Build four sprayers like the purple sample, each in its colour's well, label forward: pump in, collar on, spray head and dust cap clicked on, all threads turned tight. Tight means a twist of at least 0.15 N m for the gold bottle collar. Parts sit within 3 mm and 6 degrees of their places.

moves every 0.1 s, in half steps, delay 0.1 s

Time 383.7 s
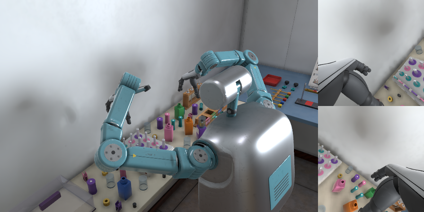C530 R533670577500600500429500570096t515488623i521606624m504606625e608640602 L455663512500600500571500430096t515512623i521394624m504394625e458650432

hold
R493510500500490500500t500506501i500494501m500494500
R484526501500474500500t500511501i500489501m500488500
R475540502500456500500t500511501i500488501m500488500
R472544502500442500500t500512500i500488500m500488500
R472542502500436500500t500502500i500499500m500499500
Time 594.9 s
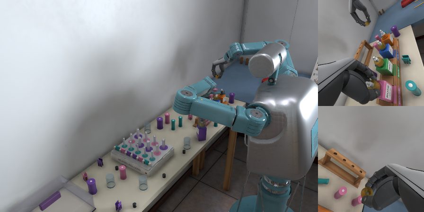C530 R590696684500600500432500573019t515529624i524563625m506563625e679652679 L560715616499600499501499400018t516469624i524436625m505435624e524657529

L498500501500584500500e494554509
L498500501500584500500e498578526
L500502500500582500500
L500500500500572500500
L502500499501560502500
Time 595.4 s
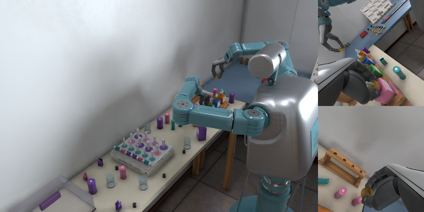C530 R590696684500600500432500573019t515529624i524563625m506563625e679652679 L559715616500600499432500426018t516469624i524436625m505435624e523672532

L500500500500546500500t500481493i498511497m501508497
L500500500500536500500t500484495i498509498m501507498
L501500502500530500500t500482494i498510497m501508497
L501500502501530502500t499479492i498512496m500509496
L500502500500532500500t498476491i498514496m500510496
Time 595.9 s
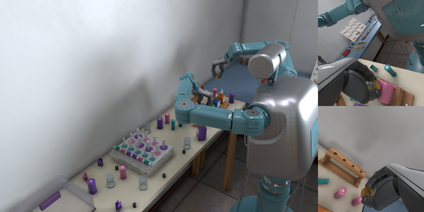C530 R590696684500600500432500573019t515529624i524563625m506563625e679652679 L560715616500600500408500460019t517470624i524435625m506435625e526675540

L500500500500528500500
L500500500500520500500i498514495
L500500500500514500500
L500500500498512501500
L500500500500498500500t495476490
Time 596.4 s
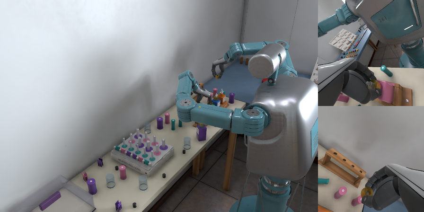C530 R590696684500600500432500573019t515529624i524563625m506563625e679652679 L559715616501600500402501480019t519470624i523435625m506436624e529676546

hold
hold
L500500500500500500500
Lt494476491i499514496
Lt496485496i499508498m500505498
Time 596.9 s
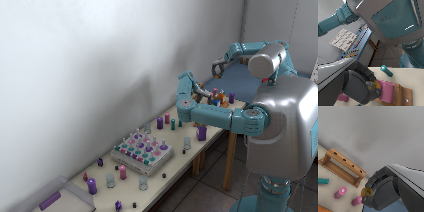C530 R590696684500600500432500573019t515529624i524563625m506563625e679652679 L559715616501600500402501478019t519470624i523435625m506436624e528676545

Lt499497500i500501500m500501500
L500500500500502500500t500501500i499499500m500499500
Lt500501500i500498500m500498500
R501500497500494500500 L500488500500502500500t499501500i500498500m500498500
R502502492500482500500 L502460499t499502500i500498500m500498500
R502502489500466500500 L496438491500494500500t498507500i500495500m500494500
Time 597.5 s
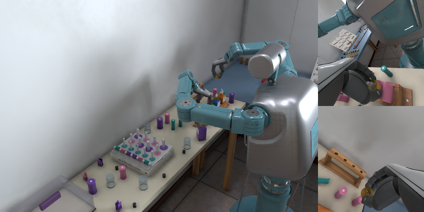C530 R590696683500600500429500571019t515529624i524563625m506563625e680653679 L559713616501600500402501479024t519472624i524433626m506433625e528676545

R504502485500450500500 L482434466500478500500t498506500
R503504483500440500500 L470446443500462500500t497505500e465468415
R501504483500436500500 L465462437500450500500
R502502484500436500500 L465474437500442500500
R503502486500436500500 L465478437500440500500t499500500
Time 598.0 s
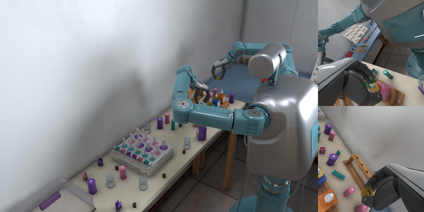C530 R591697679500600501404500529019t515529624i524563625m506563625e685657679 L553699605500600501413500451036t516479624i524428626m506428625e523669531

R504502488500436500500 L468478437500444500500
R502502489500436500500e491502501 L470480443499454498500
R502504489500436500500e483498504 L476484456499468498500
R501502487500436500500 L486492476
R502502489500434500500 L497498492498496501500
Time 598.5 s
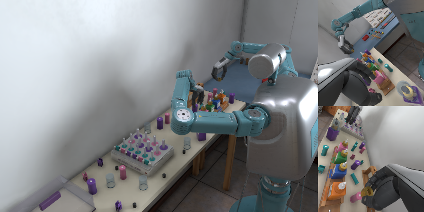C530 R591697676500600500404500472019t515529624i524563625m506563625e685659679 L546694591500600501440501420036t515479624i524428626m506428625e520666506

R502504489500434500500
R502504489500436500500
R502502489500436500500
R502502489500436500500e447492504
R501502487502436499500
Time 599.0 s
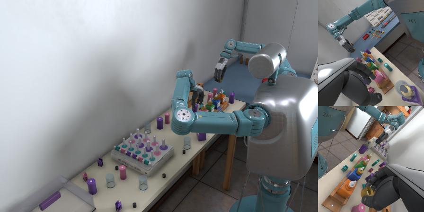C530 R592698673499600499436499423019t515529624i524563625m506563625e675660681 L546694590500600500440500420036t515479624i524428626m506428625e521666505

R501502487502436499500
R502504489500436500500
R502504489500436500500
R501502487500436500500e445496493
R501502487502436499500e446492490
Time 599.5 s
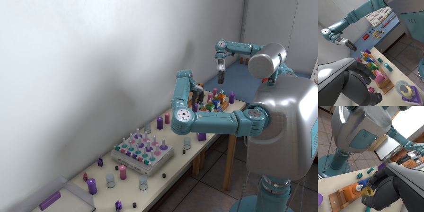C530 R592699670499600499490499400019t515529624i524563625m506563625e660660681 L546695590500600500440500420036t515479624i524428626m506428625e521666505

R501502487502438499500e447492489
R503504486500438500500
R503504486500436500500
R502502484500436500500
R502504482502436499500e465474483
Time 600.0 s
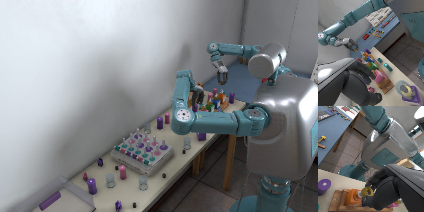C530 R593699666500600499547500412019t515529624i524563625m506563625e647659678 L546694590500600500440500420036t515479624i524428626m506428625e521666505

R504508481502444499500e472464483
R503516483500458500500e485476488
R503522486500476500500e494490494
R501516494500490500500
L500498500
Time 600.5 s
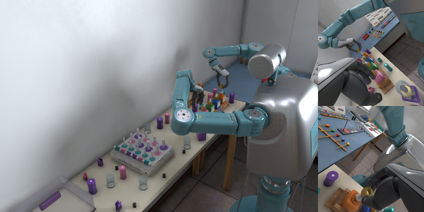C530 R594703662500600500577500436019t515529624i524563625m506563625e641654675 L546695591500600500440500420036t515479624i524428626m506428625e521666505

hold
hold
R499506498
R501512497
R500516500
R500518500
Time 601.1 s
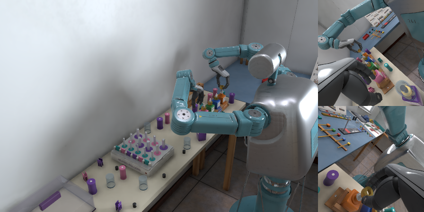C530 R594704662500600500577500436019t515529624i524563625m506563625e641655675 L546694590500600500440500420036t515479624i524428626m506428625e521666505

R500520500
R500520500
R500520500
R500520500
R500518500
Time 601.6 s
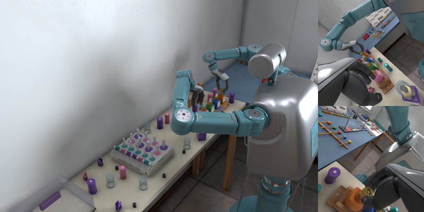C530 R594709662500600500577500436019t515529624i524563625m506563625e641657676 L546694590500600500440500420036t515479624i524428626m506428625e521666505

R500514500
hold
R500502500
hold
hold
R500500500500514500500t502526490i498487495m500489495e508494502
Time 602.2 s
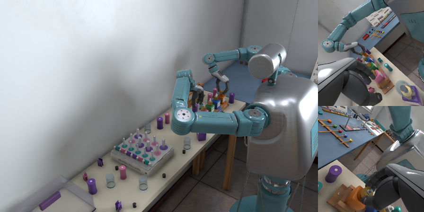C530 R594712662500600500577500436019t515529624i524563625m506563625e641659676 L546694590500600500440500420036t515479624i524428626m506428625e521666505

R500502500500542500500t502527490m500488495
R501502502500570500500
R501502502500592500500e565504519
R500502500500606500500
R500502500500610500500e595502516
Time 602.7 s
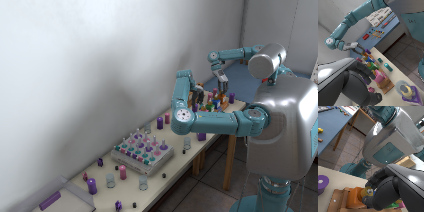C530 R594712662500600500531500405019t514529624i524563625m506563625e649659679 L546694590500600500440500420036t515479624i524428626m506428625e521666505

R500502500500610500500
R500502500500610500500e603500504
R500502500500612500500
R500502500498612501500e592496490 Le500502500
R498502501499606503500 Le501496497
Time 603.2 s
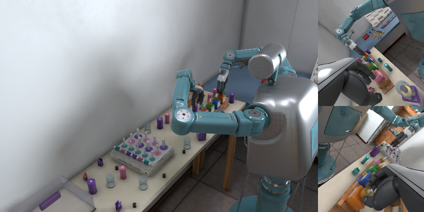C530 R594713662501600501435501424019t514529624i524563625m506563625e675659681 L546694590500600500440500420036t515479624i524428626m506428625e521666505

R498502501499594503500t504527490
R499502498498588501500
R499502498499586498500
R499504498499584498500e501508502
R498504501500588500500e485520510
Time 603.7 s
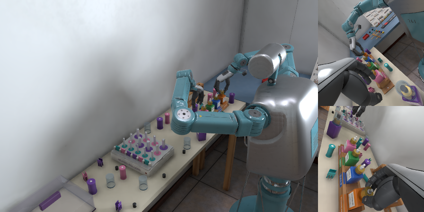C530 R594713661500600500400500497019t514529624i524563625m506563625e688658678 L546694590500600500440500420036t515479624i524428626m506428625e521665505

R499504503500596500500e461514514
R498502501500602500500
R498502501499606498500
R498502501499610498500
R500504500502612499500e375456489
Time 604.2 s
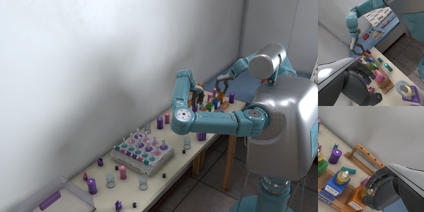C530 R594713662500600499435501576019t514529624i524563625m506563625e676658681 L546694590500600500440500420036t515479624i524428626m506428625e521665505

R498502501502612499500t505527490
R498502501501612497500e388454469
R500504500499612496500e396444456
R500502500501614497500e410448451
R499502498501604497500e432462459
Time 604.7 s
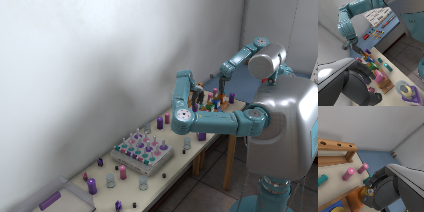C530 R594713662499600500530501596019t514529624i524563625m506563625e648646675 L546694590499600500440500420036t515479624i524428626m506428625e521665505

R499502498501562497500
R499502498499522498500
hold
R500502500500500500500
hold
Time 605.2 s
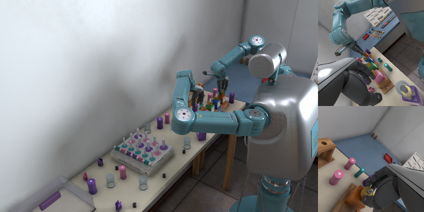C530 R594713662500600500563500577019t515529624i524563625m506563625e639641669 L546694590500600500440500420036t515479624i524428626m506428625e521665505

hold
Rt503519493i498490497m500491496
R499502498499498498500t501506499i499497499m500497499
R499502498499492498500t500499500i500501500m500501500
R499502498499484498500t500499500i500501500m500501500
R499502498499464498500t500499500i500502500m500502500
R500502500500440500500t500498500i500502500m500502500e533492510
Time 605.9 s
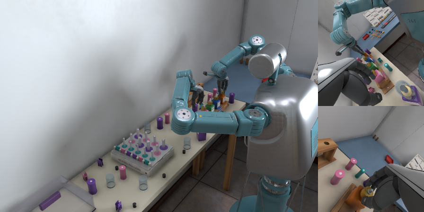C530 R594713662500600500559500581023t515527625i524565625m506564625e640641669 L546694590500600500440500420036t515479624i524428626m506428625e521665505

R500500500498416501500t500494500i500506500m500507500
R500500500500398500500t500493500i500508500m500509500
R500498500500390500500t500495500i500506500m500506500e593512527
R502500499500390500500t500499500i500502500m500502500
R502500499500390500500e616538524
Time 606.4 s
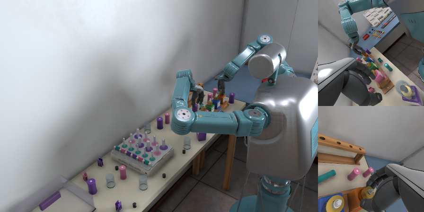C530 R594713662500600500485500599037t515521625i524573625m506573626e655641674 L546694590500600500440500420036t515479624i524428626m506428625e521665505

R500500500500390500500e620562521
R500500500500394500500
R501500502500398500500
R501500502498404501500
R499500503498410501500
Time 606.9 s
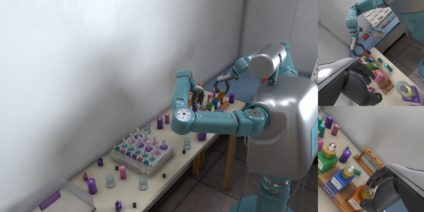C530 R594713661501600500410500543037t515521625i524572625m506573626e683655679 L546694590500600500440500420036t515479624i524428626m506428625e521665505

R499500503500412500500
R499500503500414500500e497522507
R498500501500414500500e481530510 Le500498500
R500502500500408500500e461536514
R500500500500396500500
